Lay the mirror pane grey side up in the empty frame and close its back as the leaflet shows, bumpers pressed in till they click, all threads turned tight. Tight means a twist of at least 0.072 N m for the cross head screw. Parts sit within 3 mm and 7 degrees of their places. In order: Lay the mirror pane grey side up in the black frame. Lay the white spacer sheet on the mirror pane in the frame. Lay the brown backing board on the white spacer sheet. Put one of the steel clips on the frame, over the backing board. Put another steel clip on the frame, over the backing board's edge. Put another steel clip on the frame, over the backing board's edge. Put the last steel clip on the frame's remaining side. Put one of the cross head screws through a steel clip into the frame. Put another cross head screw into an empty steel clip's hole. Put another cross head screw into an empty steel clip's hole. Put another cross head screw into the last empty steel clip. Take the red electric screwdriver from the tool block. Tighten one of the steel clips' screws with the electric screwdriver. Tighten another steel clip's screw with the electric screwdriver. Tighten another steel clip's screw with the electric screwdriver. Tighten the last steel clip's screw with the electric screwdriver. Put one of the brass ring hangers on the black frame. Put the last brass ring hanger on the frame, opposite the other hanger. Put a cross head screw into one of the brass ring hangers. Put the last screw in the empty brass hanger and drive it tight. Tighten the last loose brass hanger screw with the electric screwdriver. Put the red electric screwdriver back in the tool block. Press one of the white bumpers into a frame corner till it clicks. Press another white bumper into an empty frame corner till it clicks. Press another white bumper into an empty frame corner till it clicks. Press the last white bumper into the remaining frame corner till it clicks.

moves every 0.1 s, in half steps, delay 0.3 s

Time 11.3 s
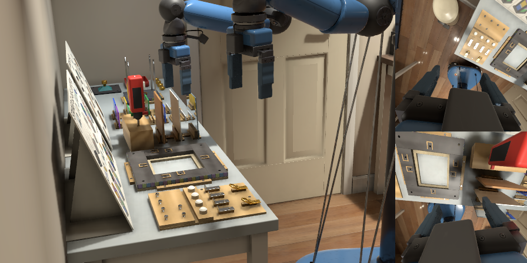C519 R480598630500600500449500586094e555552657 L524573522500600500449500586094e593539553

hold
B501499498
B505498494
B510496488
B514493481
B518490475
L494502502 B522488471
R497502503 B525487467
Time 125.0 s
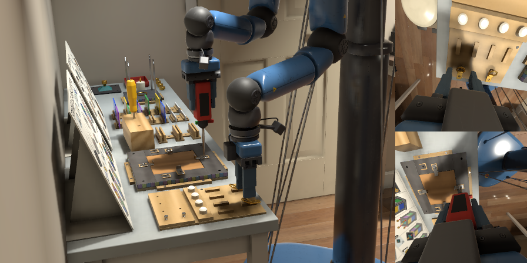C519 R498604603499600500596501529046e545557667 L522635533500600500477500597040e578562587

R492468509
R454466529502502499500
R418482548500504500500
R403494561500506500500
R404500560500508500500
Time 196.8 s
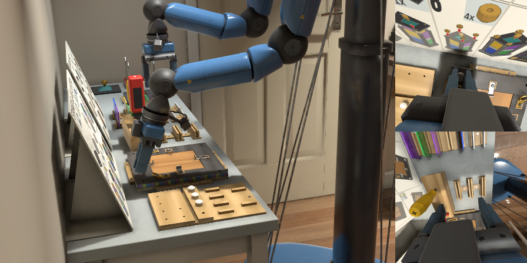C519 R466602665500600500596500527076e541559686 L457634567467594492476500597017e553559581

hold
L500504500
L500508500
L498508501
L497506500
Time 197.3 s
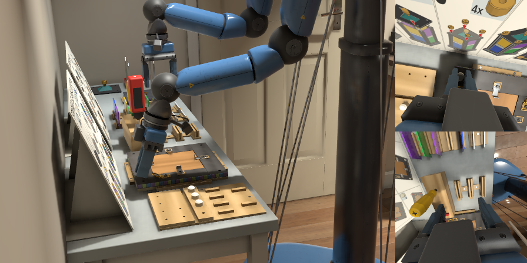C519 R465602666500600500596500527076e541559686 L457636567467594492476500597017e553559581

hold
L500502500
hold
L500504500
hold
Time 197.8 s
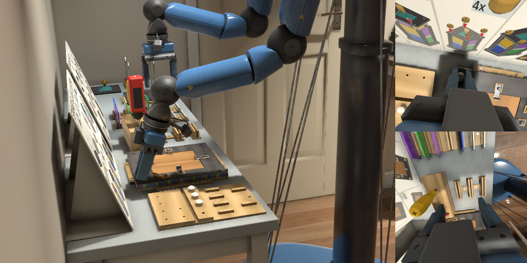C519 R466602665500600500596500527076e541559686 L457638567467594492476500597017e552559581

hold
hold
L500504500
L500508500
L500510500
L500514500
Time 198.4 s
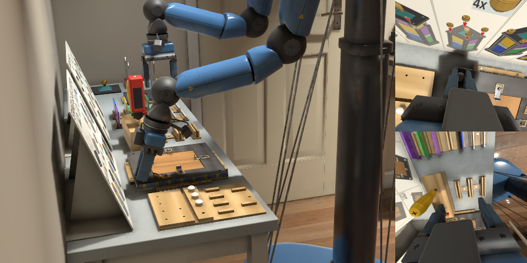C519 R466602665500600500596500527076e541559686 L457638567467594492476500597017e552559581

L500522500
L500526500
L502528499
L502526499
L502518499
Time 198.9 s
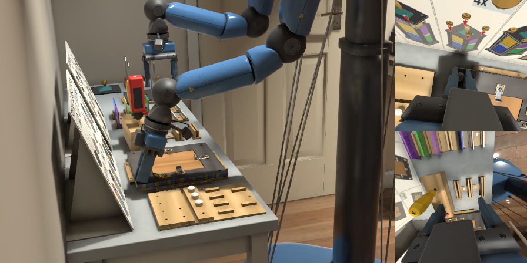C519 R466602666500600500596500527076e541559686 L457639567466594492476500597017e551559581

L502510499
L500504500
L500500500
L500498500
hold
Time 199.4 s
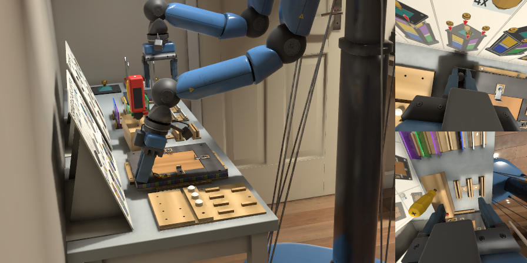C519 R466602666500600500596500527076e541559686 L457639567466594492476500597017e552559581

hold
L500496500500500500515
hold
hold
hold
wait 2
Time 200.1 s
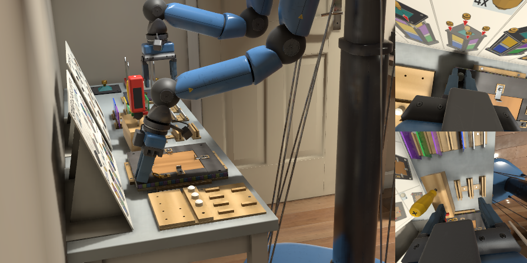C519 R465602665500600500596500527076e541559686 L457639567467594492476500597017e552559581

L502492499
L503472497
L519468482
L547478457
L568492438
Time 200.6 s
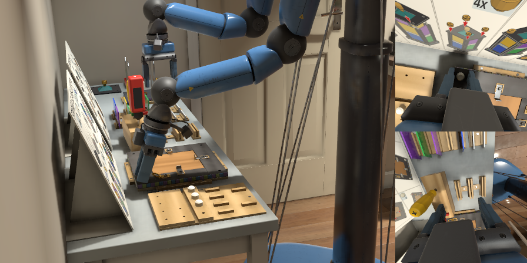C519 R466602665500600500596500527076e541559686 L457638566467594492476500597032e552559581

L576498428
L579500426
L579502423
L576502426
L573502431
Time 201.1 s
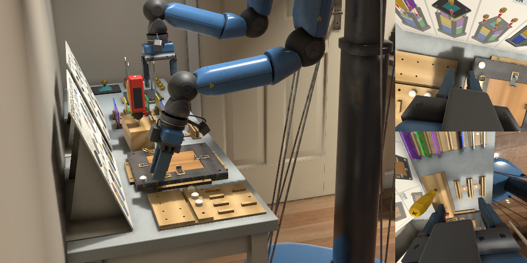C519 R466602665500600500596500527076e541559686 L471633554467594492476500597032e565561581

L560504444
L539510463
L521510481
hold
hold
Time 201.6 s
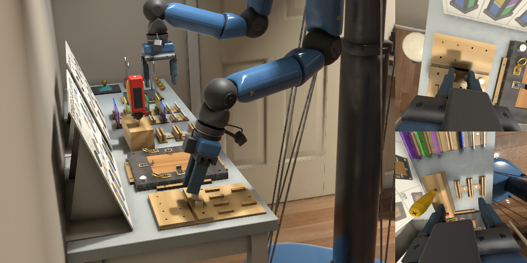C519 R466602665500600500596500527076e541559686 L491634535466594492476499597032e575562584

L500500500
hold
L500506500
L500518500
L499526498
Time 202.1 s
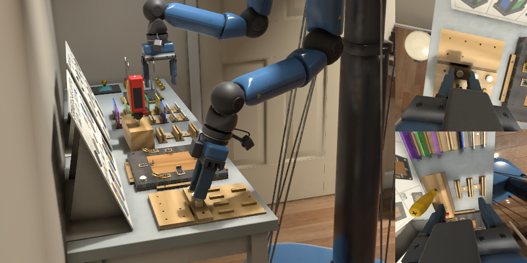C519 R466602665500600500596500527076e541559686 L493635532467594492476500597032e575562584

L497526500
L498518501
hold
hold
L500500500500500500468
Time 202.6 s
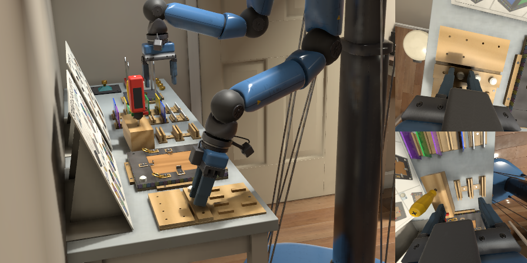C519 R466602665500600500596500527076e541559686 L493640532467594492476500597032e574562583

hold
hold
hold
hold
hold
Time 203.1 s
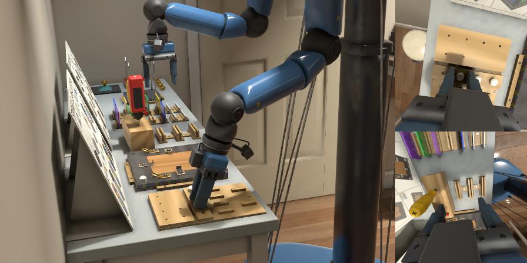C519 R466602665500600500596500527076e541559686 L493641532467594492476500597025e574562583

L500496500
L500476500
L501456504
L511456532
L520466566
L529482593
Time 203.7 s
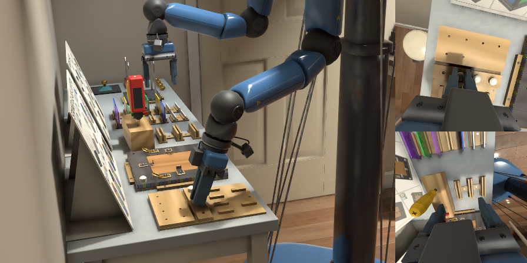C519 R466602665500600500596500527076e541559686 L493638532467594492476500597016e574562583

L533496607
L535500613
L534502612
L533504607
L530508597
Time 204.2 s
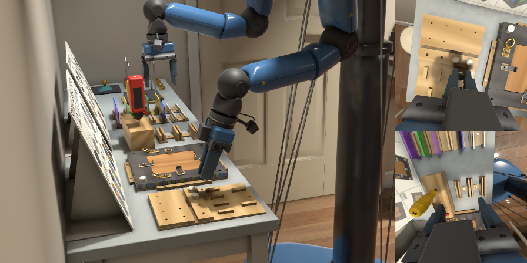C519 R466602666500600500596500527076e541559686 L499631551467594491476501597016e589561591

L519520565
L508528529
L503520510
hold
hold
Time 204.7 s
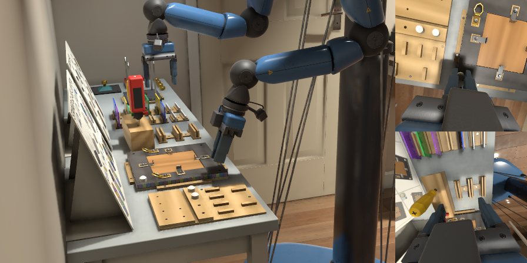C519 R466602665500600500596500527076e541559686 L507633577467594491476501597016e603557585

hold
L501504502
L501510502
L500508500
L497504500
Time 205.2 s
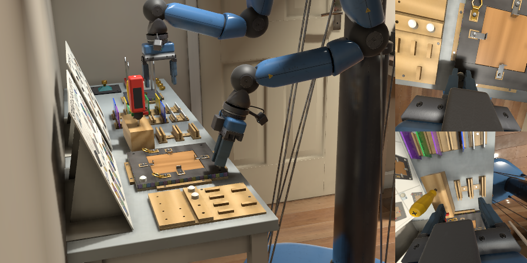C519 R466602665500600500596500527076e541559686 L507636579467594492476500597016e603558585

hold
L500502500
L500504500
L500504500
hold
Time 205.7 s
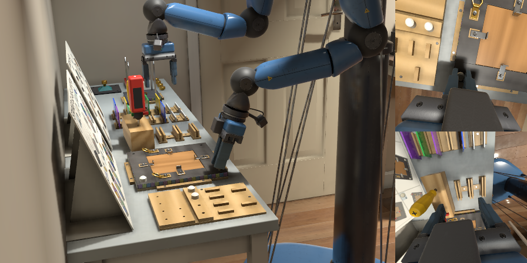C519 R466602665500600500596500527076e541559686 L507637579467594492476500597016e602558585

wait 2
L502504499
L502508499
L500512500
L500514500
L501520502
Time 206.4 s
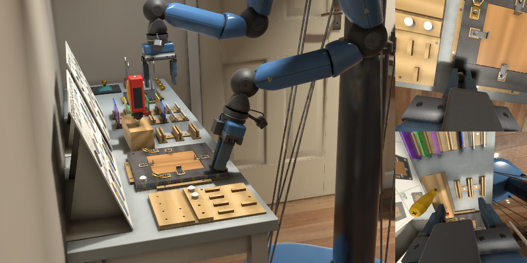C519 R466602665500600500596500527076e541559686 L507639579467594492476500597016e602558585

L500524500
L502526499
hold
L502516499
L502508499
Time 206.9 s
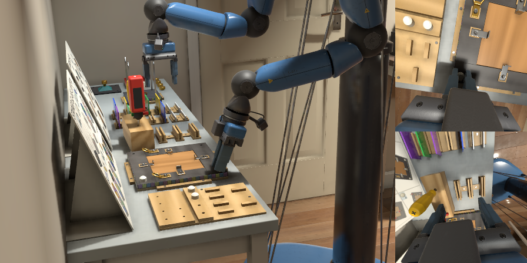C519 R466602666500600500596500527076e541559686 L507639579466594492476500597016e602558585

L500502500
L500498500
L500496500
hold
hold
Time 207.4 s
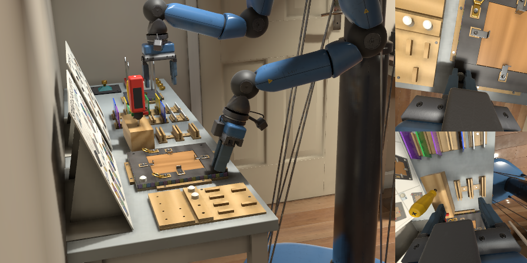C519 R465603666500600500596500527076e541559686 L507639579467594492476500597016e602558585

L500500500
hold
hold
hold
L500500500500500500515
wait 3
